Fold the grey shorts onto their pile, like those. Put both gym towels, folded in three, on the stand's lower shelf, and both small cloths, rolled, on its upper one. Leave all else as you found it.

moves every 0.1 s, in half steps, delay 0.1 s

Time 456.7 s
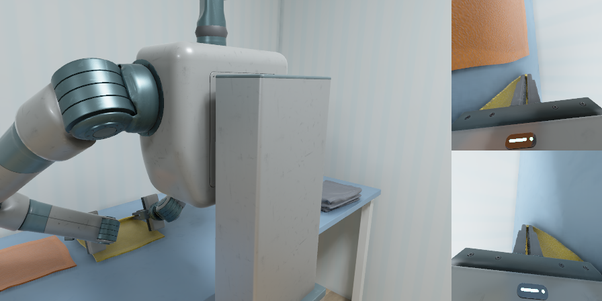C512 R407636552436540566527592471005e498558555 L368636512436539566472408528005e361564415

R501500493 L506498499
R502498491 L508498496
R503498493 L509498495
R506498492 L508500493
R506498492 L508500493
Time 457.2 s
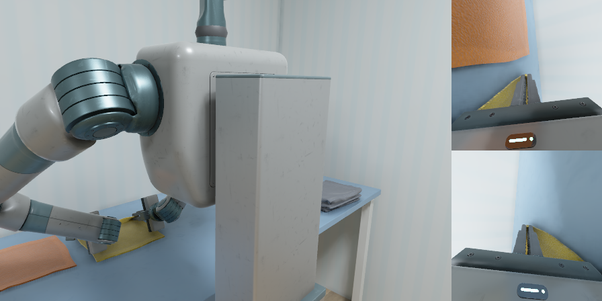C512 R408636551436540566527592471005e498558555 L369636511436539566472408528005e362565415

R506498492 L508498493
R506498492 L508498493
R508498493 L506498492
R508498493 L506498492
R507498495 L505498494
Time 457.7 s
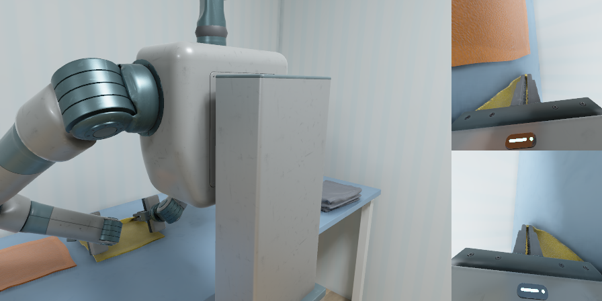C512 R409636549436540566527592471005e499559554 L370636510436539566472408528005e362565415

R504498495 L504498495
L502498497
hold
hold
R500494500498500496500 L498494499497502498500
R499490504495500493500 L494488501494502495500
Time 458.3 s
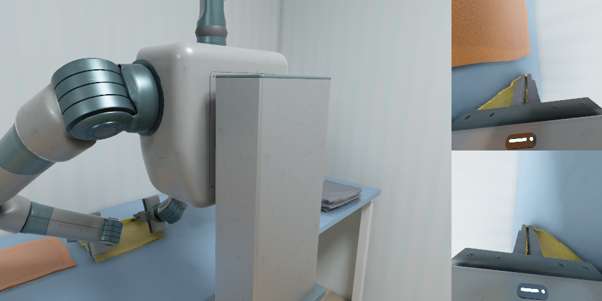C512 R409636549436540566527592471005e499559554 L370636510436539566472408528005e362566414

R495488509493500492500 L489486504493502492500
R493488512493500492500 L489488507492502491500
R490490513494500495500 L487490510493500492500e487472510
R488492511494500495500 L486492512492500494500
R487494513494500495500 L487496513494500495500
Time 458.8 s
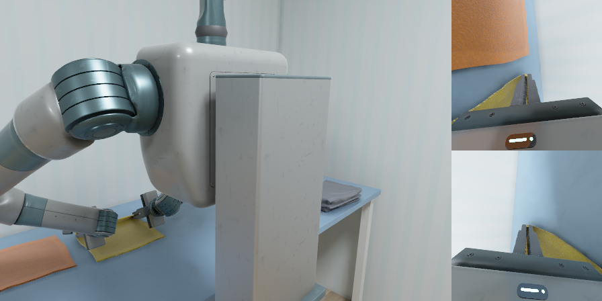C512 R408634551438546564532589467005e499555556 L368634511439546564468411533005e359561414

R487494513495500493500 L486494512494500495500
R491496508 L491496508
R495496503497500498500
hold
hold
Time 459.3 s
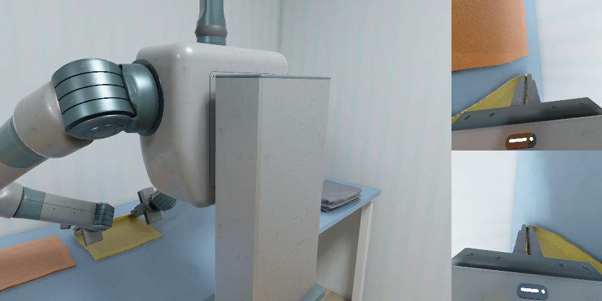C512 R406634553440550562534587464005e498552558 L366634513440550563466413536005e358558416

hold
R508496493 L506496492
R513494487 L511494486
R519494482e500500500 L518494481
R521494481 L519494479
R521496481 L521496481
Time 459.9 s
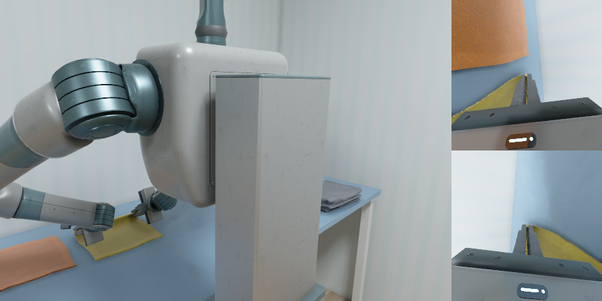C512 R407633552440550562534587464005e499552558 L367633512440550563466413536005e358558415

R519500482 L518500481
R519504482 L521504481
R519506482 L518506481
L514504486
L506500492
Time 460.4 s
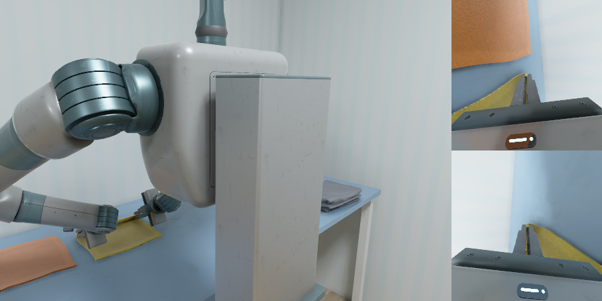C512 R411634548440550562534587464005e500553558 L371634508440550563466413536005e358560413

hold
hold
R501496498500500500510 L501496498500500500505
R501494498500500500513 L501494498500500500513
R501492498 L500492500
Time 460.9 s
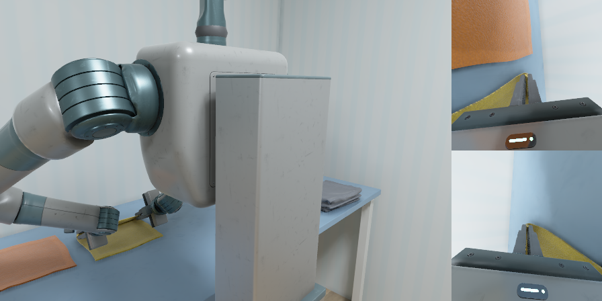C512 R412634547440550562534587464007e500554558 L372634507440550563466413536010e358561413

R500492500 L500492500
hold
hold
hold
R506498502 L495498493
R511498509 L492498488e492490494
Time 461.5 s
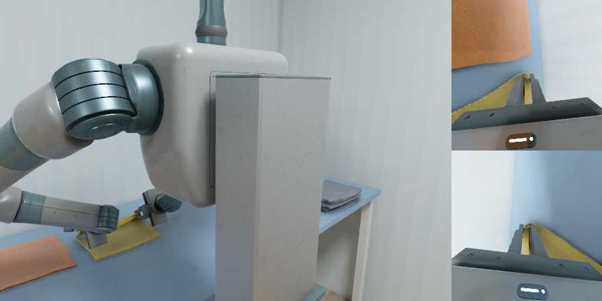C512 R412633547440550562534587464018e501553558 L372633507440550563466413536018e358560413

R516498512 L487498484
R517498514 L485498483
R519498515 L484498482
R519498515e511488509 L482498481
R518498517e511488509 L484498482
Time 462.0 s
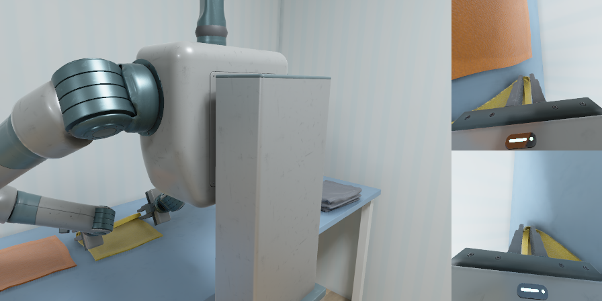C512 R414633550440550562534587464018e504553559 L369633505440550563466413536018e356559411

R517498514 L485498483
R513498510 L490498487
hold
hold
hold
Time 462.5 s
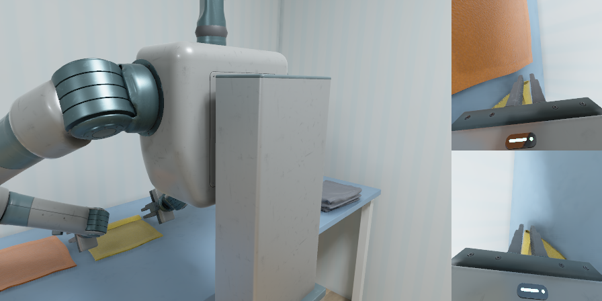C512 R417633553440550562534587464018e506551561 L366633502440550563466413536018e355558407

hold
R500492500490500490506 L501492498490498490506
R500486500481498479512 L501488498479498481512
R498482499473498473500 L502480501471498472500e475436518
R499484494470498471505 L503482502468498469505e474428523
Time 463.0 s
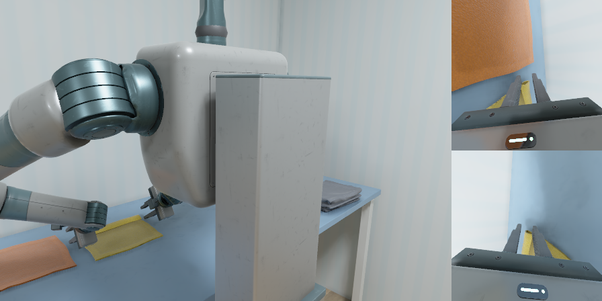C512 R417632553443557559540582459030e506548562 L366632502443557559460418541030e353555408

R496486492468498469500 L507484503468498469500
R495488491469498468505 L509488505468498469505
R494492488468498467500e467428509 L511492506469500468500
R493492487467500468505e462430506 L511494506469500468505
R493492487467500468500e460434502 L513494506468500467500
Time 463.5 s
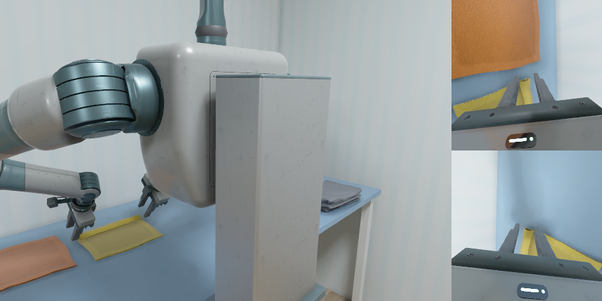C512 R416630552458580543557560444045e503533566 L367630503458580543444440557045e349542412

R493494487468500469506e458442498 L513494506467500468506
R494494485468500469500e452446493 L515492507469500468500
R494496485468500469505e452456490 L515496507469500468505
R492498484468500469500 L517498508469500468500
R490500484469502468506 L515500510468500469506
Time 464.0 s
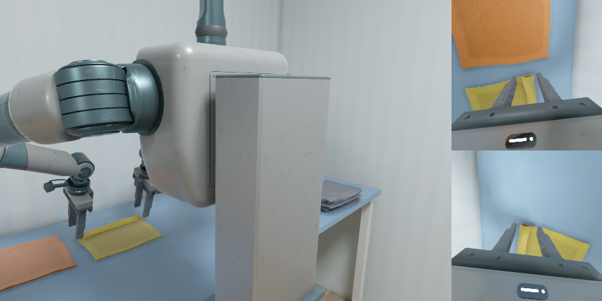C512 R414630550477595523567532433056e495521566 L369630505478595523433468567056e349532419

R488500483469502468500 L518502509468500469500
R489500481470500471500 L518500509470500471500
R494500485476500478500 L513500506479498478500
hold
R502498494 L506498499497500495500
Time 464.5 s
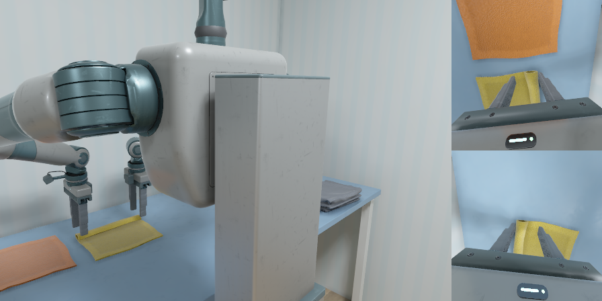C512 R412630547497600503571504429062e486519562 L372630507497600503430496571062e353531428

hold
hold
hold
R496504505494500495495 L496504505494500495495
R493508512487500487489 L494510511487500487491
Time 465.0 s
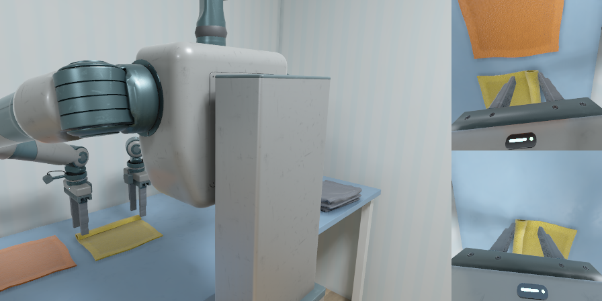C512 R412630546498600502571502429061e485520562 L373630507499600502430498571061e353531429

R488512516482500483500 L492514517482500483500
R488516516482500481500 L492516517481500482500
R491520511486500486500 L496520512486500486500
R495524506490500490500 L499524507490498490500
R499528502e478528480 L502528501
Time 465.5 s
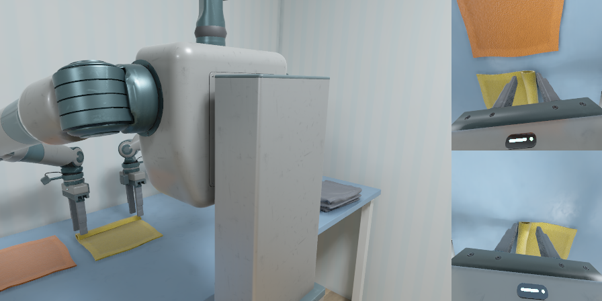C512 R410634550510599490570487430051e479526558 L371634510510599490430514570053e358535437

R500528500 L501528498498500499500
R501520498 L500520500
R501510498
hold
hold
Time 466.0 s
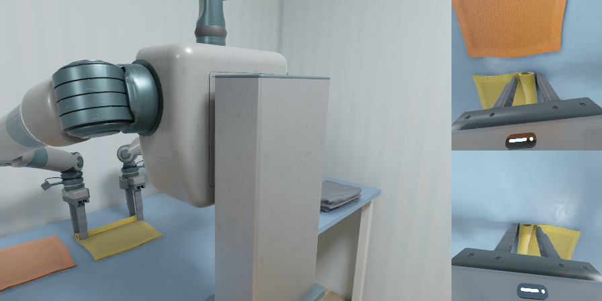C512 R409638550511599489570485430051e477529556 L371638511511599489430516570053e361539439

hold
R501500498500500500495 L501500496500500500495
R501500498500500500492 L501502496500500500492
R501502498
L501502498
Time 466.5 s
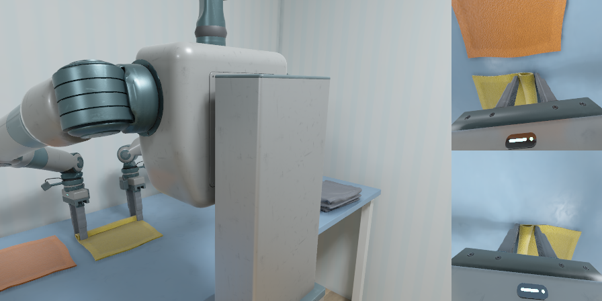C512 R409639550511599489570485430043e477530556 L371639511511599489430516570045e361539439

R501500498500502500496 L501500498500500500496
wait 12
L501498498
hold
hold
hold
hold
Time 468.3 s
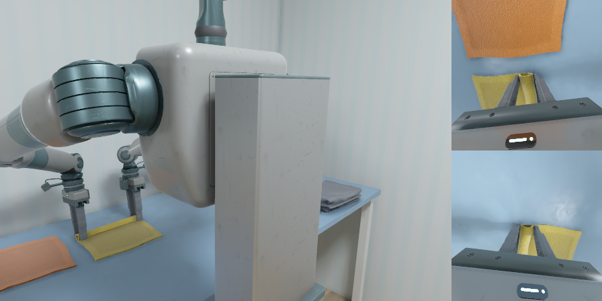C512 R409639550511599489569484429039e477530555 L371639511511599489430516570041e362539439

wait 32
R501498498500500500497 L501498498500500500496
Le507498511
hold
hold
hold
hold
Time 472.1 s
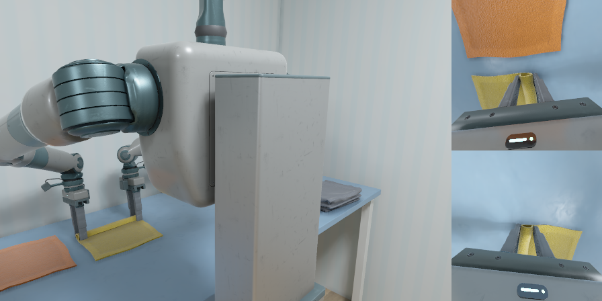C512 R409639550511599489569484430036e477530555 L371639511511599489430516570037e362539440

R501498498500500500496 L502498497500500500497
L502498497500500500497
hold
hold
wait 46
R502498497502500501497 L501498498500500500496
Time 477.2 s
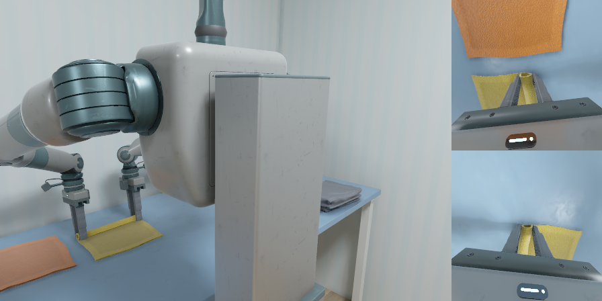C512 R409639550511599489569484430032e476530555 L371639511511599489430516570034e362539440

hold
hold
R501496498
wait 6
L500496497
hold
hold
L501498498
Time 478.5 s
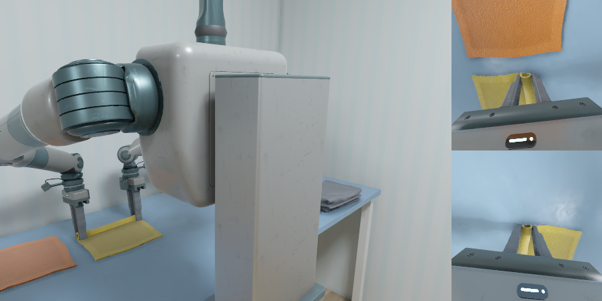C512 R409639550511599489569485429029e477530555 L371639511511599489430516570030e362539440

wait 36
R501498498500500500497 L502498497502500501496
L502496497
R502496497500500500495 L501496498500500500496
R502494497 L501494498
R501494498500500500496 L501494498500500500496
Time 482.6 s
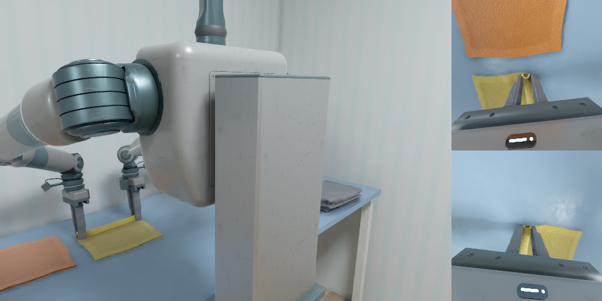C512 R409639550511599489569485429023e477530555 L371639511511599489430515570023e362538439

R501494498
hold
L501496498
hold
hold
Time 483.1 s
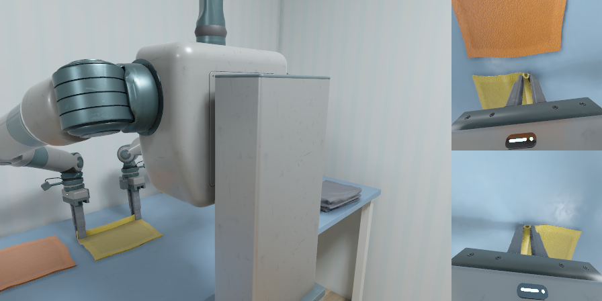C512 R409638550511599489569485429019e477530556 L371639511511599489430516570019e361538439

hold
R500496500502500501495 L501496498502500501495
R500494500503500502491 L500494500503500502491
R500494500505500504500 L498494499505500504500
R500494500505498504494 L497494500505500504491
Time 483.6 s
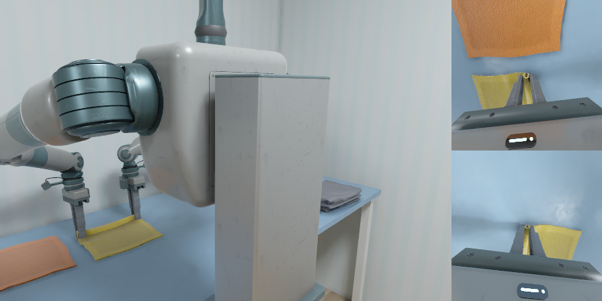C512 R409638550510599490569486429013e477529556 L371638511510599490430514570019e361538439

R499494502505498504500 L499494502505500504492
R499494502503500505500 L499494502503500505496
hold
hold
R503496500500500500504
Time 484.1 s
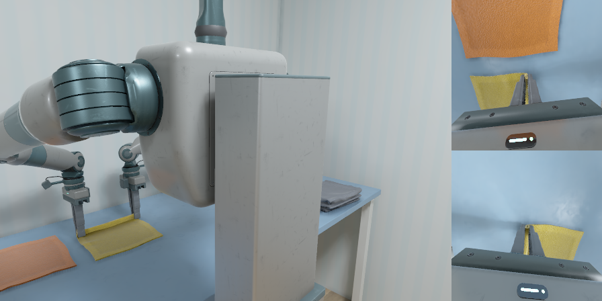C512 R409637551507599492570490429010e478528557 L370637512507599492430511571007e360537438

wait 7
L500498497
hold
hold
hold
R500496500506500505500 L500496497505500504500
R500492503511500509500 L498492499511500509500
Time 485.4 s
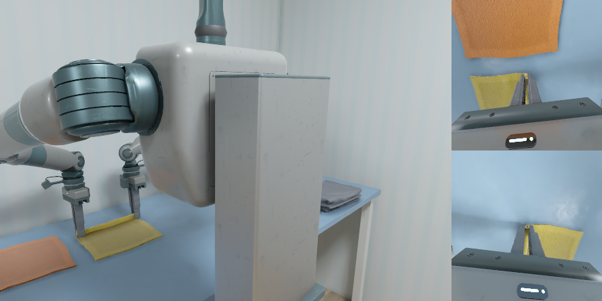C512 R409637551507599492570490429011e479528557 L370637511507599492430511571007e360537438

R500490503513500513500 L496488499513500513500
R500488503513500513500 L494488501514500514500
R498486503513500513500 L496488502514500514500
R499486504514500514500e507478508 L496488502514500514500
R499488504514500514500 L494488501513500513500
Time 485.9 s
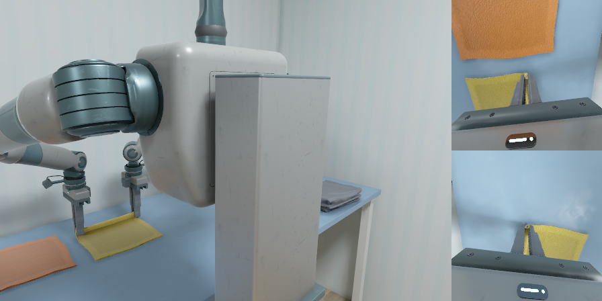C512 R408635552498600501570502429011e482524559 L369636512499600502429498571007e357535434

R500488503514500514500 L494488501513500513500
R499488504513500513500 L494488501514498514500e491486493
R500488503513500513500 L496486499513500513500e490486490
R502490504 L498490499510500510500
L500494497
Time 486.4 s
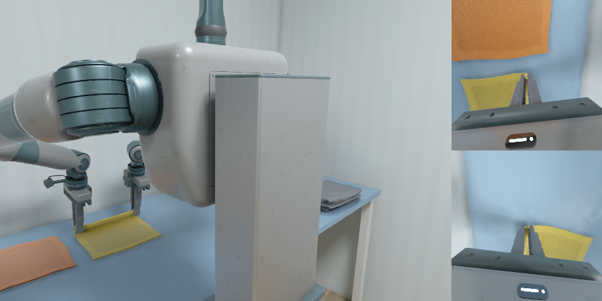C512 R408634552489599511570516430011e485520561 L368634513489599511430485570007e354531431

hold
hold
R503498500
hold
hold
R504498501511500509500 L498498496508500509500
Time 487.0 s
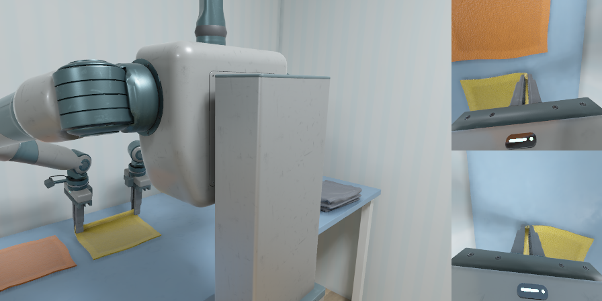C512 R408633553487598512569517430011e485519562 L368633513488598513430483570007e354531430

R504498501519500518500 L498498496518500519500
R505498497527500524500 L499498494524500524500
R505498497527500527500 L502498494527500527500
R505498497529500528500 L504498495529500528500
R504498498529500528500e520534503 L502498497528500530500
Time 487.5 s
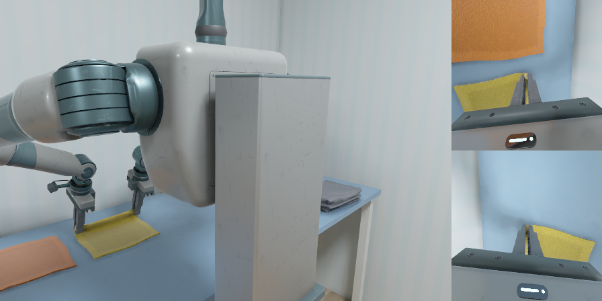C512 R408633552475593525566536434006e488520563 L368633512475593526434464566007e352532426

R504498495529500528500 L502498497528500530500
R504496498529502528500 L502496497529500528500
R505498497529502528500 L505500494529500528500e508544486
R504498495529500531500 L503500493529498528500e512548489
R505500494530500529500 L503502493529498528500e515552491
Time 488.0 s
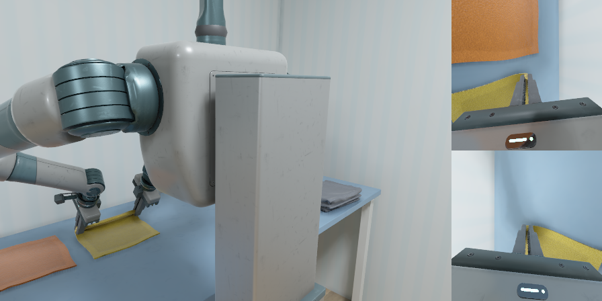C512 R409633552458580543556560443006e493529564 L368633512458580543444440556007e352539422

R507502495530500529500 L505502494529500528500
R508502493529500528500 L505502494529500528500
R508500493528500530500 L506502492528500530500
R508500493527500527500e517574478 L506502492528500530500
R509502492527500527500e523580475 L508502493527500527500
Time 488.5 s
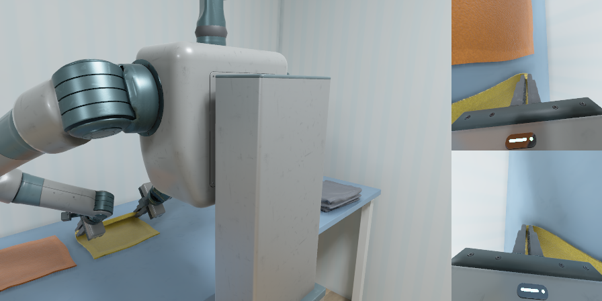C512 R409633551443559557542580458006e497542561 L369634511444560557458420542006e355550420

R509504492526502526500e520578472 L508504493526500526500
R509506492524502524500 L508504493524500524500
R507502495518500517500 L505504494518500517500
R504500495510500510500
R501498498
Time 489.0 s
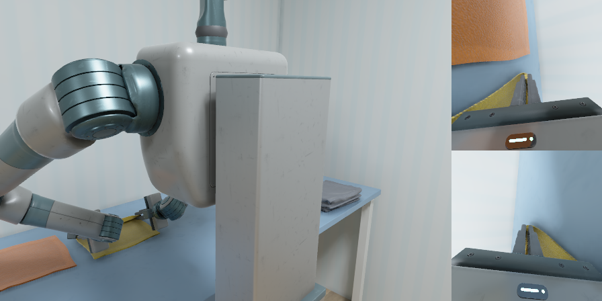C512 R411635550435540565528592471006e500556556 L370635510436540565471408528006e361561419

R501500498502500501500
hold
R501498498
R501498498
R500500500 L498498499500498503500
R500502500 L497500500
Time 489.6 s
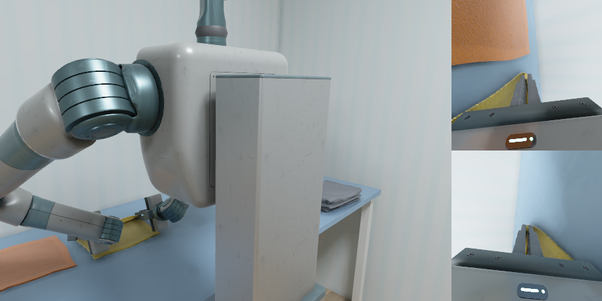C512 R411635550435539565527592472006e500558556 L370635510436539565472408528006e361562418

R499504502501500498500
L500502500
R500502500 L500500500
hold
hold
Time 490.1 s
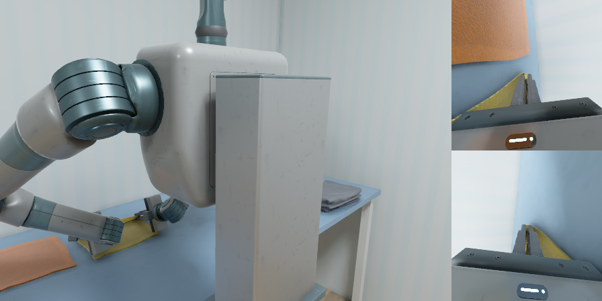C512 R410636550435539565528592473006e500558555 L370636510435539565473408527006e362563419

hold
R502496501500500500510 L500496497
R503494502500500500508 L498494496500500500510
R503492505 L495492496500500500508
R503494502 L497492498
R502494501
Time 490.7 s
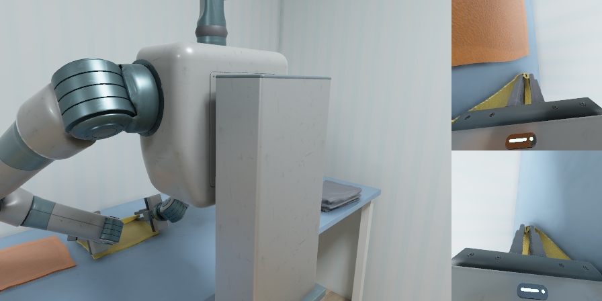C512 R411635550435539565528592473014e500557556 L370635510435539565473408527014e361562419

hold
hold
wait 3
R506498505 L495498493e498494503
R511498509 L492498488
R516498512 L487498484
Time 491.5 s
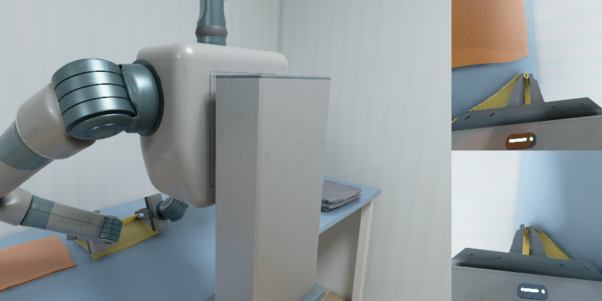C512 R411635551435539565528592473014e501557556 L369635510435539565472408527014e361562418

R517498514 L485498483
R517498514 L484498482
R516498512 L484498482
R516498512 L485498483
R516498512 L487498484
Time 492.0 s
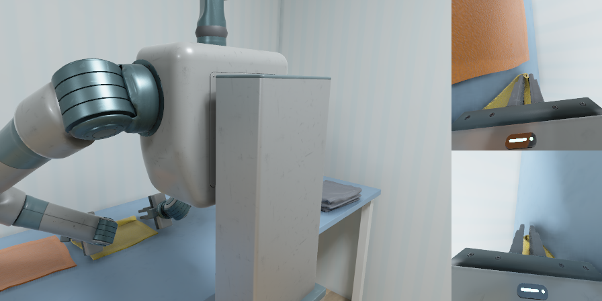C512 R414635554435539565528592473014e504556558 L366635507435539565473408528014e359560416

R513498510 L492498488
hold
hold
hold
R500492500490500490500e493470512 L500494500489500491500
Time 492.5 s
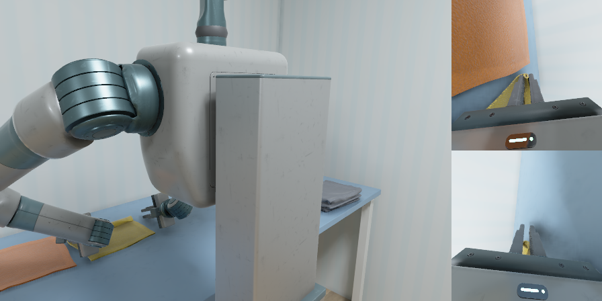C512 R416635556435539565528592473014e507555559 L364635505435539565473408528014e358560413

R498486499481500479500e493446522 L501488498479500481500
R498480499471500472500e492426529 L502480501471500472500
R498480493468500469500e489418530 L504478501469500468500
R495480491467500468500e483420525 L509480505469500468500
R488482486467500468500e475424518 L515482510469500468500
